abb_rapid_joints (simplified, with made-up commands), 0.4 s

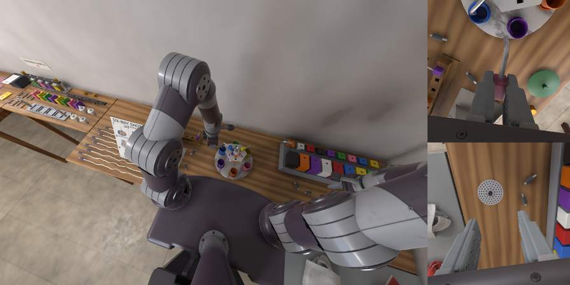R joints 52 1 29 118 0 31 33, 235 -412 328, 0 0 -100, 100 8 0, 48. L joints -12 15 31 116 -3 17 123, 352 129 252, 1 1 -100, -95 -31 -2, 16. Torso joints 883. Base. Camera 4 18 921, 47 14 -87, 29 -96 0
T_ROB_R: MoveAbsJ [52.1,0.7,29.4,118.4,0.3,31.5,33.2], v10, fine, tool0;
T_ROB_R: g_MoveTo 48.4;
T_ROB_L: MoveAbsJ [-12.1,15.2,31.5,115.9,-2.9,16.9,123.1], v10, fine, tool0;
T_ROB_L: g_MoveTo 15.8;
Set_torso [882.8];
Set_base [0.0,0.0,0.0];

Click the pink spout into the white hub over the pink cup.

T_ROB_R: MoveAbsJ [52.2,0.7,29.4,118.4,0.5,31.5,33.0], v10, fine, tool0;
T_ROB_L: MoveAbsJ [-28.2,22.3,28.8,106.8,-0.3,21.8,116.4], v300, fine, tool0;
T_ROB_L: g_MoveTo 0.0;
